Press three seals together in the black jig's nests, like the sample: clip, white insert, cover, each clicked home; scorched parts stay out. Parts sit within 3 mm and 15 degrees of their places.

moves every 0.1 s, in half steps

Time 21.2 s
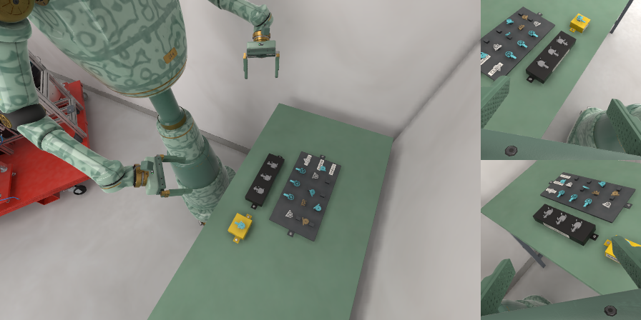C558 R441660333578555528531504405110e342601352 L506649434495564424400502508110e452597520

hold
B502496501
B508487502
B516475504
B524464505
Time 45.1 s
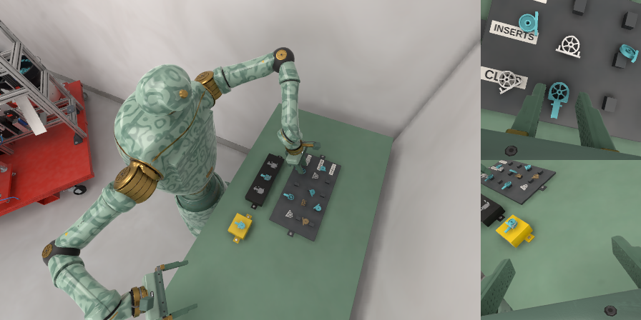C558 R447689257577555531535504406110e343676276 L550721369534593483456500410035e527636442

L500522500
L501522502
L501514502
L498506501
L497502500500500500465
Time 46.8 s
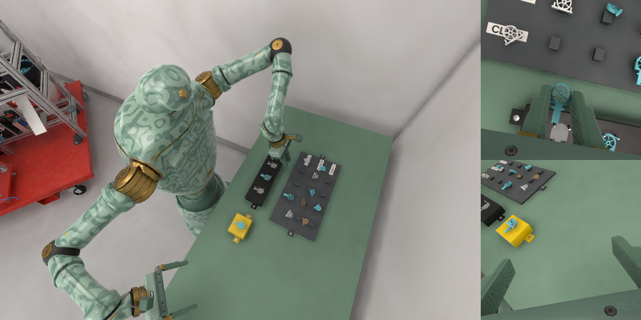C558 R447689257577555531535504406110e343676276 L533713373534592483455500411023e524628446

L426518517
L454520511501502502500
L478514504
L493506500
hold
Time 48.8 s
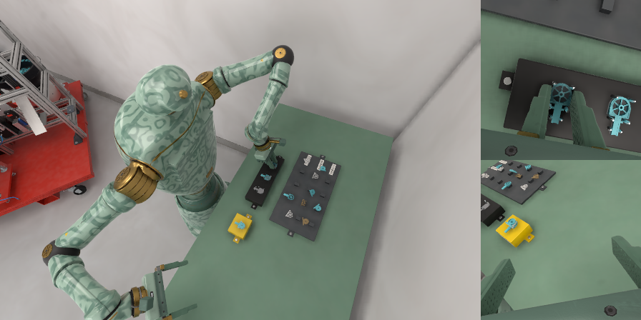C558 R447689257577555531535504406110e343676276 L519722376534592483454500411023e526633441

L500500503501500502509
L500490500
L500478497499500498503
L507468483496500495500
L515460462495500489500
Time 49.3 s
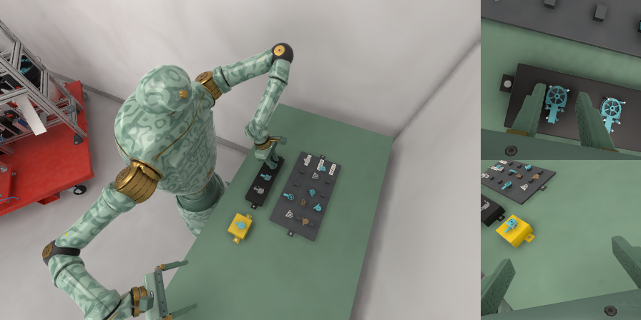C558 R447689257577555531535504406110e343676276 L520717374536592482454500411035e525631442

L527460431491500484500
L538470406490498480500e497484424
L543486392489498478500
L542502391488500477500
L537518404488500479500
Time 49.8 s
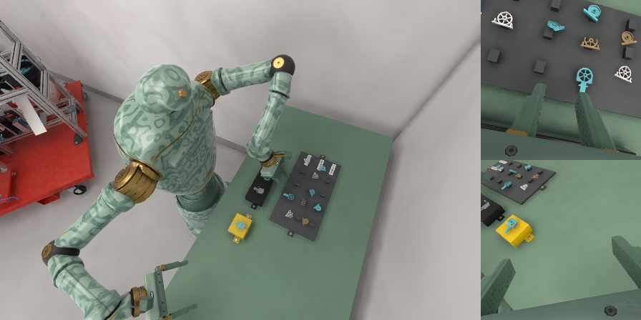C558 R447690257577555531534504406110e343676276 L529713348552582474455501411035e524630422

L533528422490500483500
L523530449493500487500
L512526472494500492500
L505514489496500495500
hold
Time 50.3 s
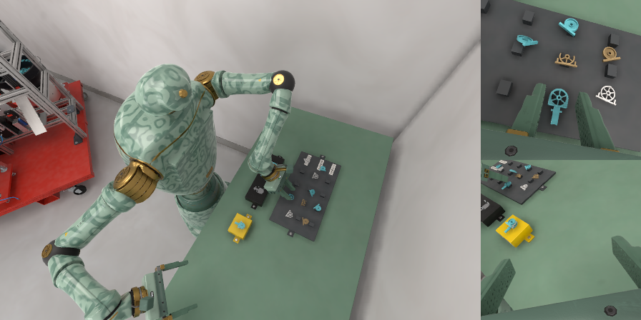C558 R447689257577555531535504406110e343676276 L534719338559576471455500411035e524637411

hold
hold
L500500500
L502506499
L505514496
L506518498
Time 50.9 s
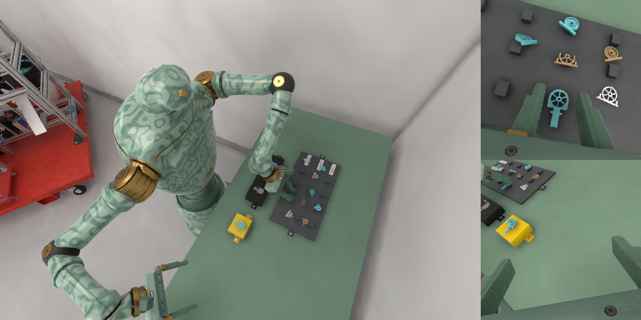C558 R447689257577555531535504406110e343676276 L534721338559576471455500411035e524639410

L502516499e500508493
L500512500e499506491
L500510500e500506497
L500508500e499506496
hold
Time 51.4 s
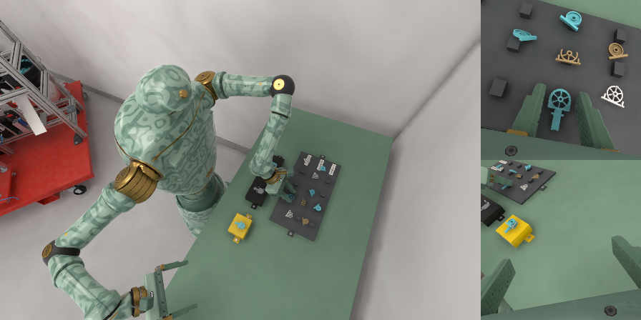C558 R447689257577555531535504406110e343676276 L535724338559576471455500411035e524640409

L498502501500500500465
hold
hold
hold
L498494501
L498486501
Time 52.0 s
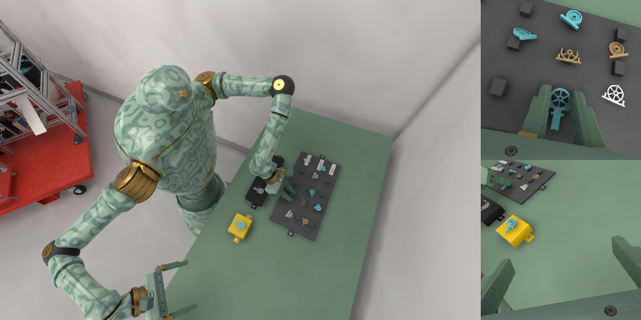C558 R447689257577555531535504406110e343676276 L535724338559576471455500411023e524640409

L491470501
L475452506
L445444513500502500500
L409450521
L389472523500502500500e475462466
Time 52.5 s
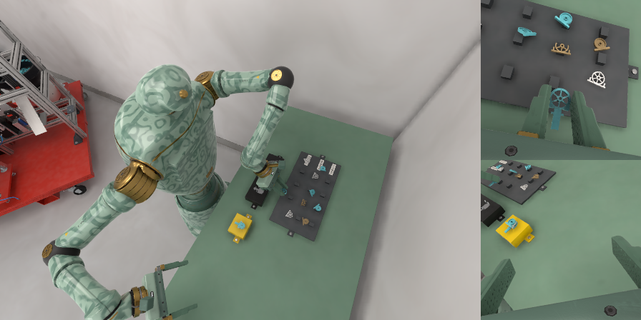C558 R447689257577555531535504406110e343676276 L526714340558575470455500411023e521632409

L389496523500502500500e469480451
L411514520500502500500e474496447
L439520514
L469516508
L488508504
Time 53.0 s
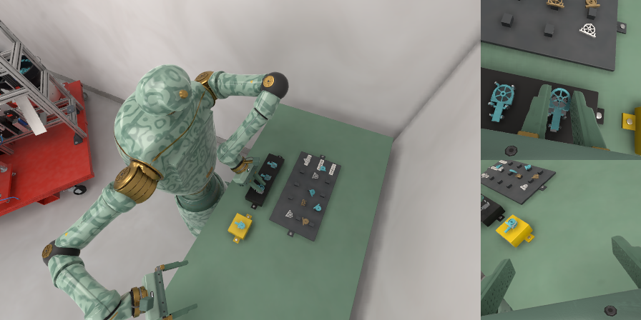C558 R447689257577555531535504406110e343676276 L503715345558575469453500412023e516630398

L496502501
hold
hold
L499506498
L499514496
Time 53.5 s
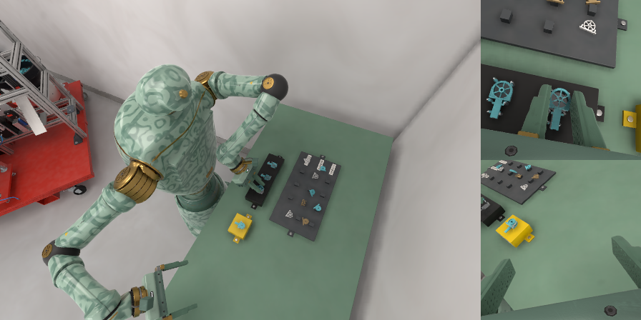C558 R447689257577555531535504406110e343676276 L503717344558575469453500412023e516630398

L499518498
L500516500
L500514500
L498514501
L498514501
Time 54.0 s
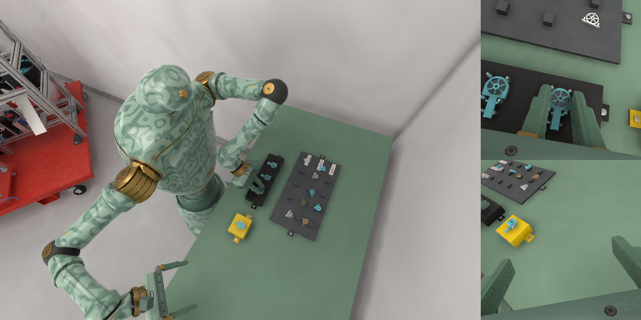C558 R447689257577555531535504406110e343676276 L503721344558575469453500412023e516634396

L500510500
L500506500
hold
hold
L500502500501500502510
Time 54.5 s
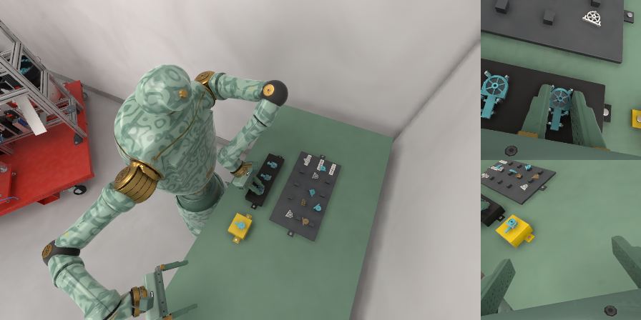C558 R447689257577555531535504406110e343676276 L503722344558575469453500412023e516635395

L500500500501500502509
L500490500
L502480499498500501509
L512468489498502501500
L527460476501508502500
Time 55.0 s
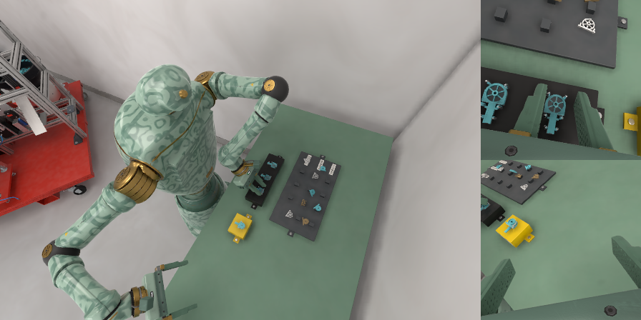C558 R447689257577555531535504406110e343676276 L504718343557576469453500412032e516632398

L553462457502512503500
L573470440504514505500
L581490434504514505500e515512524
L581508432504514505500e512528506
L572528439504514505500e510538497
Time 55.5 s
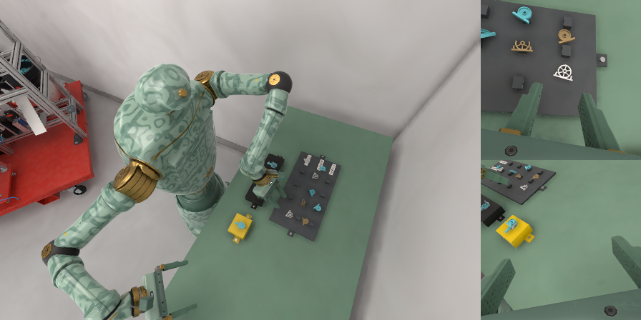C558 R447689257577555531534504406110e343675276 L522713328550579465443500418042e520633405

L557540452502512503500
L537536469501510502500
L518530484
L506518495498502501500
L502506499
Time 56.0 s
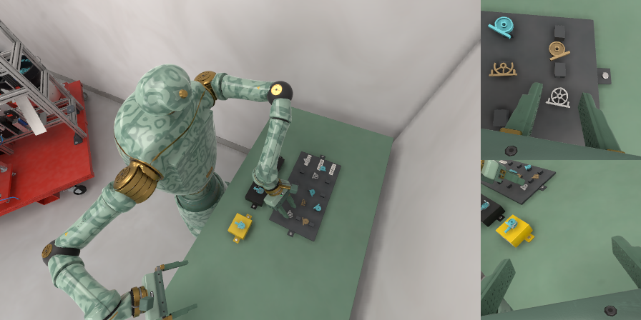C558 R447689257577555531535504406110e343676276 L531721320546581463437500422042e521642403

hold
hold
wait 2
L497520500
L497536500500502500500
L497532500
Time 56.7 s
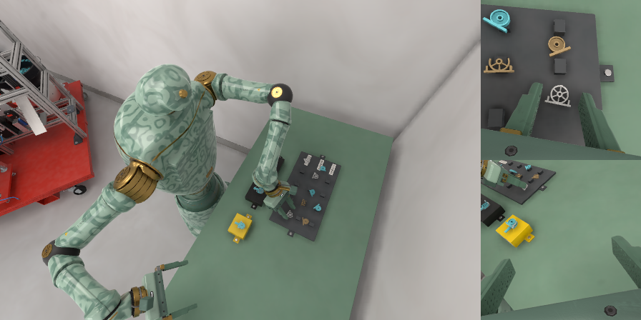C558 R447689257577555531535504406110e343676276 L531724320546581463437500422042e522645402

L498518501
hold
L498502501500500500460
L500502500501500502460
L500502500501500502460
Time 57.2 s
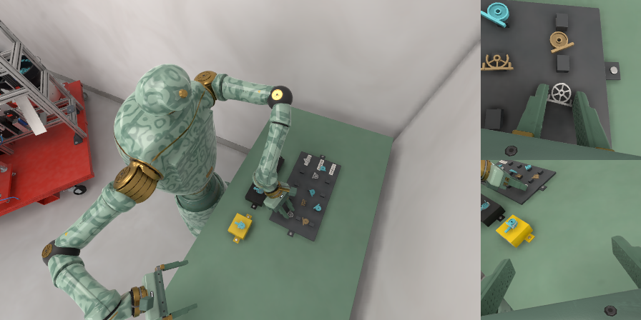C558 R447689257577555531535504406110e343676276 L531727320545581463436500423029e522647402

hold
R500500500 L497500500500500500500
L498494501
L497482502
L488460511500496500500
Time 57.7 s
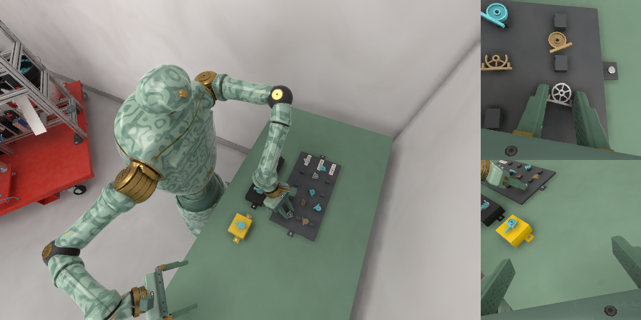C558 R447690257577555531535504406110e343676276 L530726320545581463436500423029e522646402

L474442521500492500500
L446438541500490500500e492436513
L421444562500488500500
L407462577502486499500
L402482580503484500500
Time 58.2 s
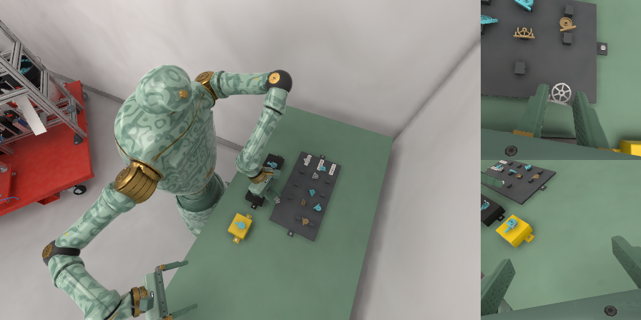C558 R447690257577555531535504406110e343676276 L517713331548581466443499418029e520631405

L406500575501486502500
L416512565501488502500e479488468
L441516548500490500500
L461516531
L482512516
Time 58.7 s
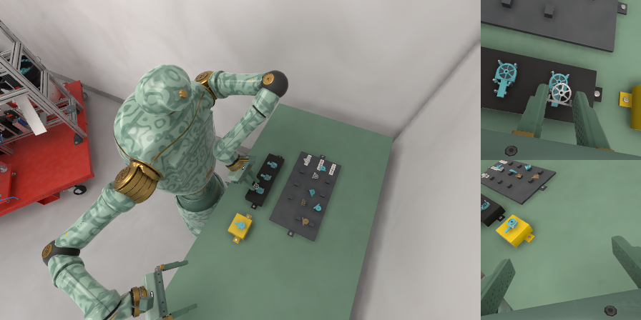C558 R447690257577555531535504406110e343676276 L496714347552581471452500412029e516629399

hold
hold
L500498500500498500500
hold
hold
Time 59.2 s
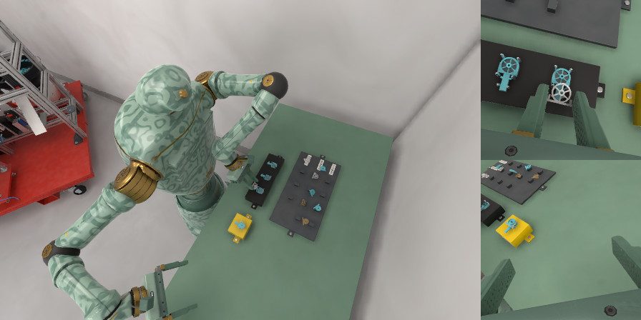C558 R447689257577555531535504406110e343676276 L496715348552581472453500412029e516629398

L514504492500496500500
L529508486500494500500
L528512487
L519514492500498500500
L509512496
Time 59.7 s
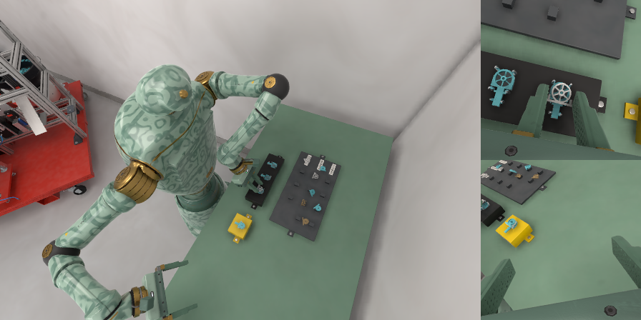C558 R447690257577555531535504406110e343676276 L501718345553581474456500410029e517632399

L502510499
L500510500
L500510500
hold
L498502501
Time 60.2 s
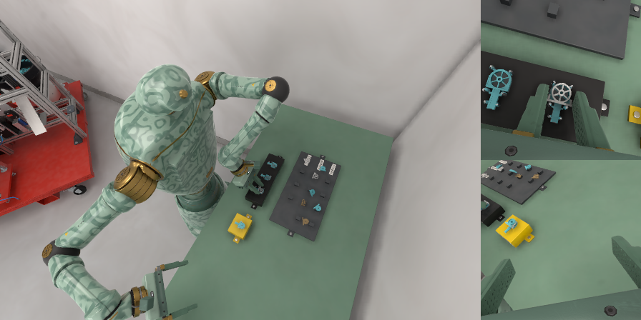C558 R447690257577555531535504406110e343676276 L501720345553581474456500410029e517633398

hold
hold
L498500501500500500510
L500500500500500500508
L500500500
hold
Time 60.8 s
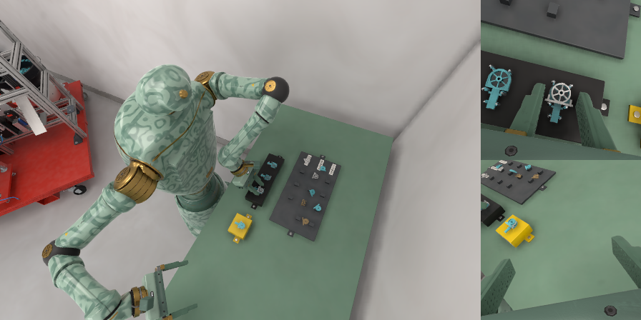C558 R447690257577555531535504406110e343676276 L501720345553581474456500410037e517634398

L500494503
L500484500
L503480498
L509482496
L511486495
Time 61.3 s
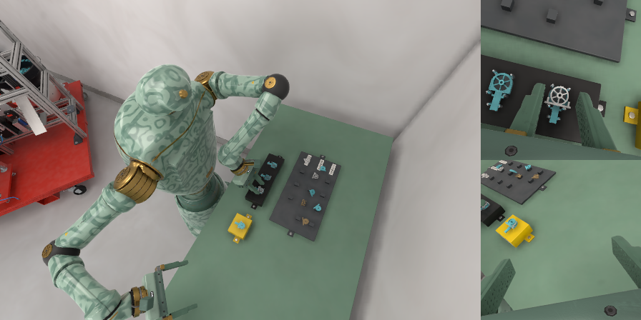C558 R447690257577555531535504406110e343676276 L502717345553581474456500410037e517631400

hold
hold
L500500500
hold
L503502500500500500463
L504506499
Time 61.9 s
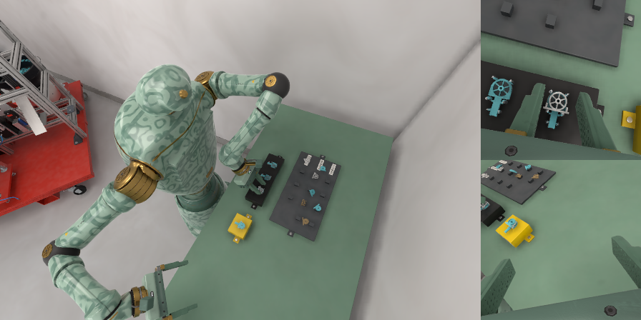C558 R447690257577555531535504406110e343676276 L503716344553581474456500410028e517631400

L504510499
L502512499
L500514500
L500516500
L500516500
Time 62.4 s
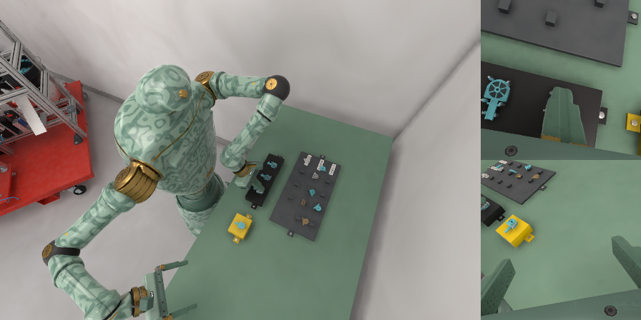C558 R447689257577555531535504406110e343676276 L504719344553580474456500410000e518633400

L501522502
L501524502
hold
hold
hold
